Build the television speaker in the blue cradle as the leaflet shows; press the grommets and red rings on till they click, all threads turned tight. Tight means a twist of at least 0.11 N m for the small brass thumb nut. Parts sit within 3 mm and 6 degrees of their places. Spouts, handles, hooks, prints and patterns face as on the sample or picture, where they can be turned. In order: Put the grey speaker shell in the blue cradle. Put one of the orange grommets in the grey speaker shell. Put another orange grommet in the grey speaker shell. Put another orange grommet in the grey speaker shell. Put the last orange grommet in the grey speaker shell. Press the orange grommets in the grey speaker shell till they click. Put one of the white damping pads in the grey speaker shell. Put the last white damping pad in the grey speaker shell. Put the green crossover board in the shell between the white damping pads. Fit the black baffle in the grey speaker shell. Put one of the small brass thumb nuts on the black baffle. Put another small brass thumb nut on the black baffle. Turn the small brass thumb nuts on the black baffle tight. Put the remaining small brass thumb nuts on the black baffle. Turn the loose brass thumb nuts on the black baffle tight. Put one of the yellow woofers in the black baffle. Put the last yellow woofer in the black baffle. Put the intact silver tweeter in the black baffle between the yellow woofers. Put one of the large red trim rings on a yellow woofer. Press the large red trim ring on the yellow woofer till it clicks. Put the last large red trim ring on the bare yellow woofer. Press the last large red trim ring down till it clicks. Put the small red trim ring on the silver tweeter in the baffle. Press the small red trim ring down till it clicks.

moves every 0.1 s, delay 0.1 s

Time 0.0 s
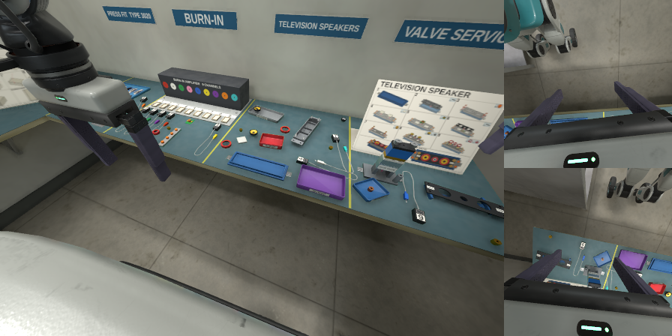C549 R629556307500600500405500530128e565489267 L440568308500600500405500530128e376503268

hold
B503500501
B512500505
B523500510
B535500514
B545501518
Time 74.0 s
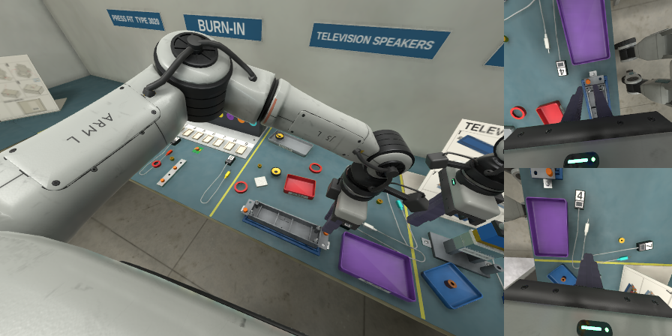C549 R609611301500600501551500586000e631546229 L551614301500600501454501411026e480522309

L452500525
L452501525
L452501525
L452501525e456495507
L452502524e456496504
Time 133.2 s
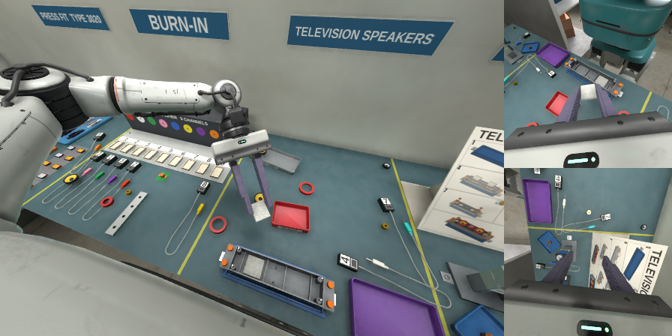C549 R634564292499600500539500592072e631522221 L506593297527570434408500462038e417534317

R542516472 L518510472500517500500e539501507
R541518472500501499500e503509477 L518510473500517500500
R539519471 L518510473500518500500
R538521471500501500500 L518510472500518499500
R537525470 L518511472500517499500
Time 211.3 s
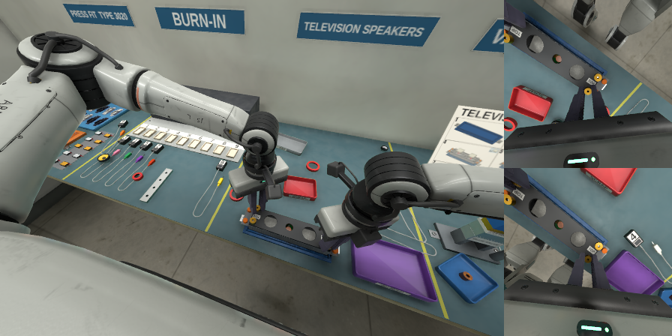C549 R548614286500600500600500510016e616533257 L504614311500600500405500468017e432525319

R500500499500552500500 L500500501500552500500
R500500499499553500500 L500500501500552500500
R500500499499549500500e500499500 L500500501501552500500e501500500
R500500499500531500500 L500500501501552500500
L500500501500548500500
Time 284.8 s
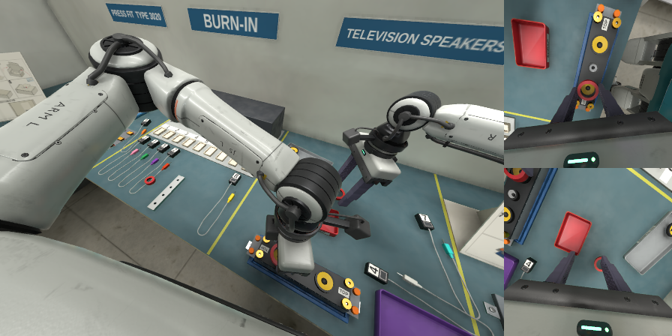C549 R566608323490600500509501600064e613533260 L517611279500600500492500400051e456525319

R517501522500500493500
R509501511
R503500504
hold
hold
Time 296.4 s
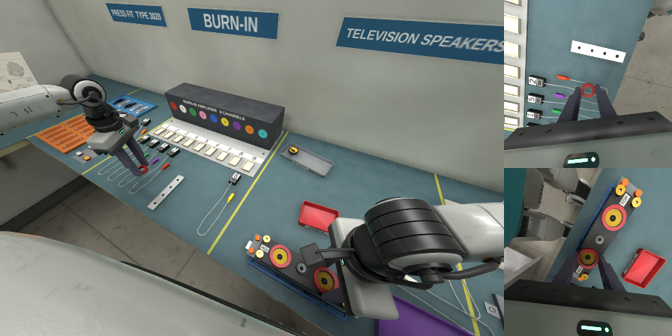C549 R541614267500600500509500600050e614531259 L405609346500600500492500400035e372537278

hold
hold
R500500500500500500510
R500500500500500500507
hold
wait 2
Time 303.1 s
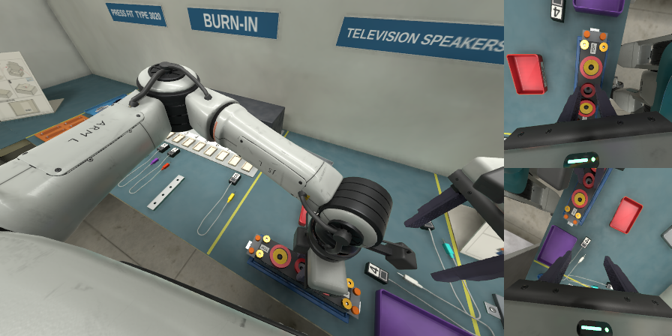C549 R580585275500600500509500600080e632525221 L529613273500600500478500402035e469533316

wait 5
L499500500500500500510
L499500500500500500508
L500500500
hold
L500498500
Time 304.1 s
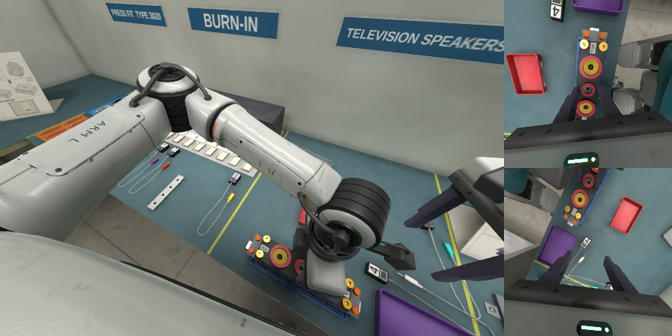C549 R580585275500600500509500600080e632525221 L529614273500600500478500402043e469533316

L500495500
L500494500
hold
hold
L500500500500500500478
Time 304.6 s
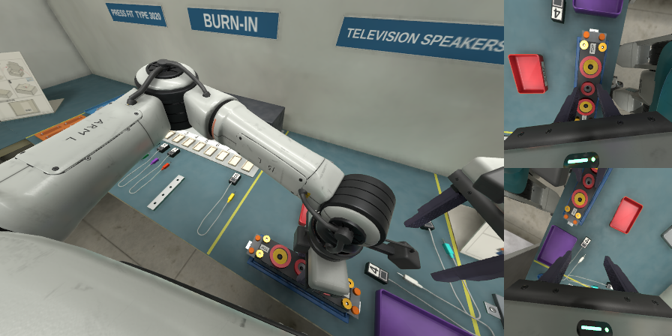C549 R580585275500600500509500600080e632525221 L529612273500600500478500402043e468532316

hold
hold
hold
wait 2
L500501500
L500504500
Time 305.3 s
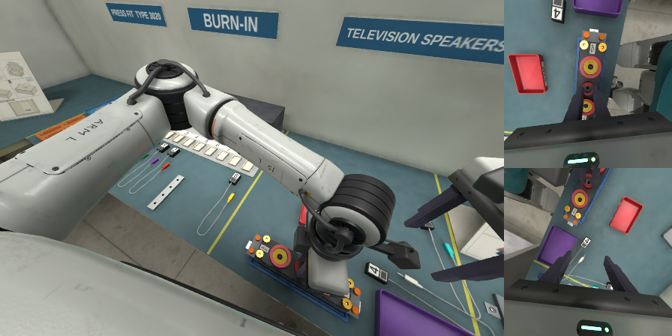C549 R580585275500600500509500600080e632525221 L529612273500600500478500402021e468532316

L500507500
L500508500
L500511500
L500514500
L500516500
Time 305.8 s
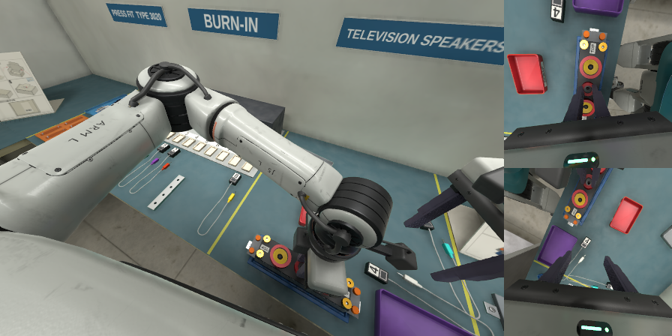C549 R580585275500600500509500600080e632525222 L529613273500600500478500402021e469533316

L500516500
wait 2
L500505500
L499492500500500500540
L491474503500500500540
L481460506500500500540
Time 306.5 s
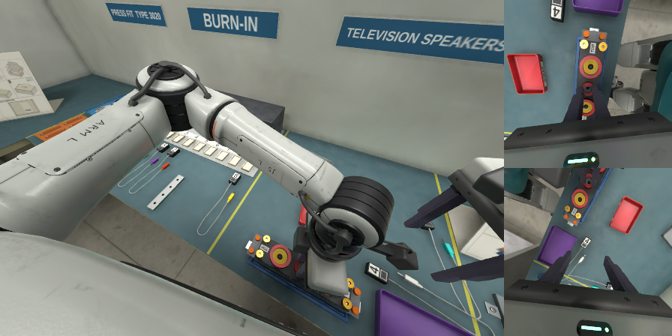C549 R580585275500600500509500600080e632525221 L529612273500600500478500402021e468532316

L471461509500500500540
L464467512500500500532
L461470513
L462472512e455484502
L469478509
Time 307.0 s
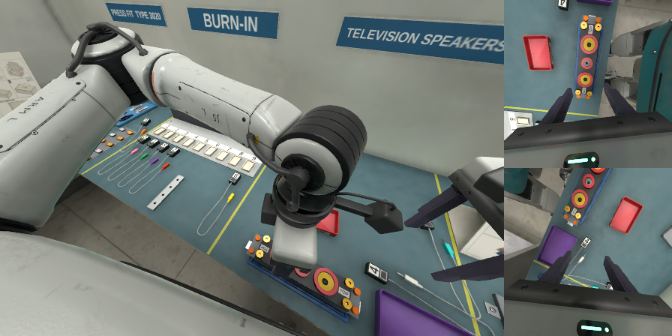C549 R580585275500600500509500600080e632525221 L513592278501600500478500402081e449522319

L478484506
L488492504
hold
hold
hold
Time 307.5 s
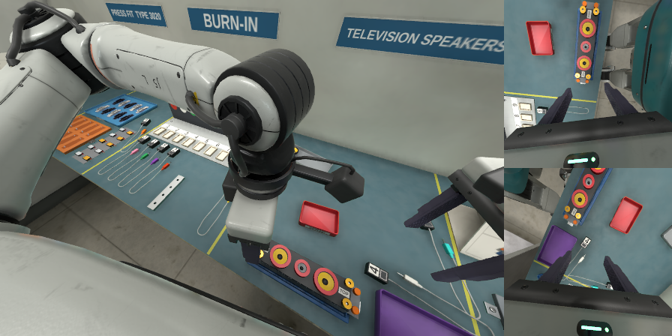C549 R580585275500600500509500600080e632525221 L503585281500600500478500402081e437519318

hold
hold
hold
hold
hold
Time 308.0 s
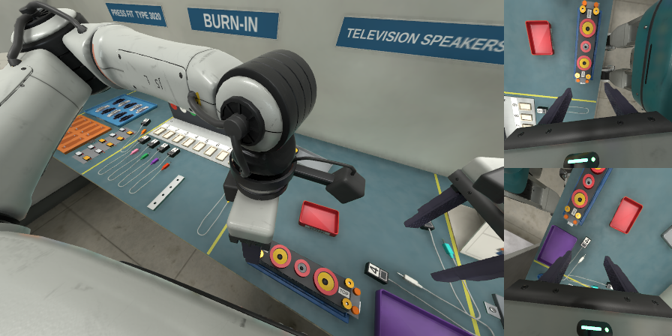C549 R580585275500600500509500600080e632525221 L503585281500600500478500402081e438519318

hold
hold
hold
hold
hold
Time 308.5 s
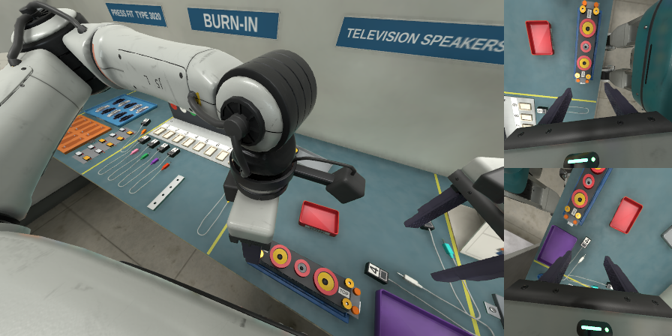C549 R580585275500600500509500600080e632525221 L503585281500600500478500402081e438519318

done
